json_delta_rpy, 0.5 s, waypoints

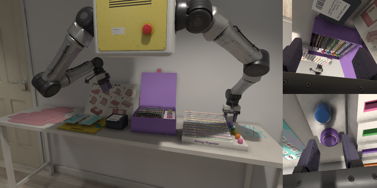R 482 -499 870, 7 0 -100, 2 100 0, 43. L 290 291 1073, 9 -38 -92, 97 24 0, 94. Base. Camera -679 -203 1253, 95 26 -20, 26 -96 0

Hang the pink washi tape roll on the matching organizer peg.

{"right": {"position": {"x": -12.0, "y": 56.0, "z": 89.5}, "rotation": {"roll": 0.1, "pitch": -0.1, "yaw": 0.8}}, "left": {"position": {"x": 0.1, "y": -0.2, "z": 0.0}}, "base": {"forward": 0.0, "left": 0.1, "turn_left": 0.0}}
